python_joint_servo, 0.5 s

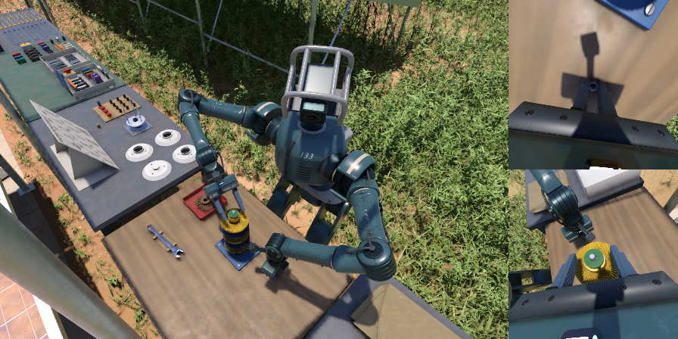R joints 116 45 -108 119 -60 34 -18, 409 -7 1026, 13 75 -65, 98 -17 0, 58. L joints 101 43 -122 118 -94 64 -6, 382 172 794, 0 -1 -100, -98 -18 0, 16. Torso joints 324. Base. Camera 748 479 1836, -47 -52 -72, -73 69 -2
right.servo_j([2.029, 0.788, -1.890, 2.079, -1.043, 0.591, -0.320])
right.gripper.move(0.058)
left.servo_j([1.760, 0.746, -2.135, 2.053, -1.647, 1.113, -0.105])
left.gripper.move(0.016)
torso.move(0.324)
base.move(0.000, 0.000, 0.000)

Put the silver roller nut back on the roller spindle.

right.servo_j([2.045, 0.928, -1.884, 2.117, -0.974, 0.670, -0.430])
left.servo_j([1.849, 0.774, -2.081, 2.092, -1.549, 1.192, -0.105])
left.gripper.move(0.000)
